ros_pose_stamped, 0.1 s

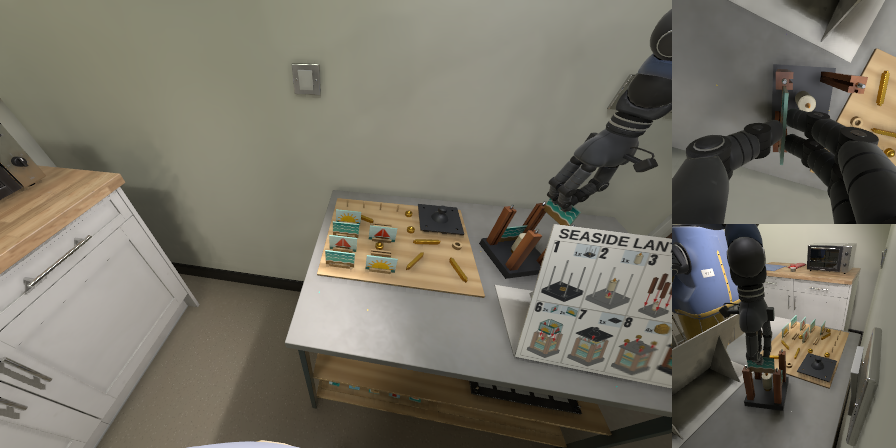R 809 -360 211, -1 3 -100, -44 90 3, 0, tips 0 -12 176, 15 10 178, -15 10 178. Base. Camera 136 20 612, 70 24 -68, 32 -95 -1
pose: {position: {x: 0.8093, y: -0.3599, z: 0.2113}, orientation: {x: -0.228, y: 0.973, z: 0.017, w: 0.001}}
gripper: {position: 0.0000}
thumb: {thumb_x: 0.0000, thumb_y: -0.0115, thumb_z: 0.1759}
index: {index_x: 0.0152, index_y: 0.0098, index_z: 0.1777}
middle: {middle_x: -0.0152, middle_y: 0.0098, middle_z: 0.1778}
base: {forward: 0.0000, left: 0.0000, turn_left: 0.000}

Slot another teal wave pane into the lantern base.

pose: {position: {x: 0.8096, y: -0.3601, z: 0.2086}, orientation: {x: -0.228, y: 0.973, z: 0.020, w: 0.001}}
thumb: {thumb_x: 0.0000, thumb_y: -0.0001, thumb_z: 0.1700}
index: {index_x: 0.0152, index_y: 0.0006, index_z: 0.1735}
middle: {middle_x: -0.0152, middle_y: 0.0005, middle_z: 0.1736}
